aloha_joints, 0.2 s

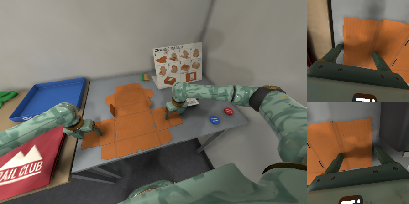R joints 70 48 -85 102 97 -93 77, 455 -238 14, 0 2 -100, 9 -100 -2, 94. L joints 66 49 -80 102 96 -94 75, 458 247 14, 1 -3 -100, -9 -100 3, 94. Torso joints 316. Base. Head -16 49. Camera 149 -21 549, 63 -18 -76, -27 -96 0
[1.152, 0.862, -1.390, 1.775, 1.676, -1.647, 1.313, 0.85, 1.217, 0.846, -1.478, 1.778, 1.691, -1.616, 1.346, 0.85, 0.316, 0.000, 0.000, 0.000, -0.272, 0.857]

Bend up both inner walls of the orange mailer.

[1.147, 0.847, -1.392, 1.765, 1.669, -1.639, 1.315, 0.85, 1.215, 0.826, -1.482, 1.769, 1.685, -1.616, 1.358, 0.86, 0.316, 0.000, 0.000, 0.000, -0.272, 0.858]
